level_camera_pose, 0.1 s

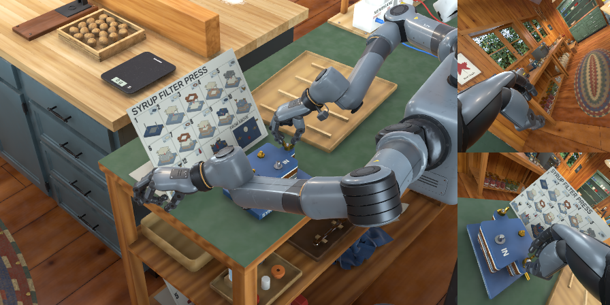R 136 1150 1402, 0 100 0, -97 0 25, 19, tips 17 29 123, 25 65 124, 6 65 123, -13 40 66. L -193 1028 1038, -44 90 2, 90 44 -9, 46, tips 17 -15 124, 26 -78 125, 6 -78 125, -13 -40 67. Base. Camera 1294, -2 65 76, 100 3 0
R534788601500600500403500525019t500500500i500500500m500500500r500500500 L452757510456590502590544491046t500500500i500500500m500500500r500500500 B500500500

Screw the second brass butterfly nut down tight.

R534789600500600500402500519011t499497501i500503501m500502501r500500501 L452757510456590501590544491046m500500501
